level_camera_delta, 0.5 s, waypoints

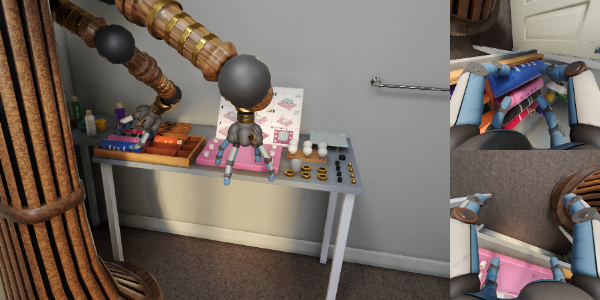R 75 558 1108, 0 100 0, -84 0 55, 195, tips 0 -110 179, 109 0 179, 0 109 179, -109 0 179. L -403 558 1407, -69 71 16, -64 -50 -58, 94, tips 0 55 179, 55 0 179, 2 -58 179, -54 0 179. Base. Camera 653, 1 40 92, 100 -2 0

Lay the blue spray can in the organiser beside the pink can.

R500500500t500500500 L502498500501500500497t500499500i500500500m499502500r500500500 B500500500
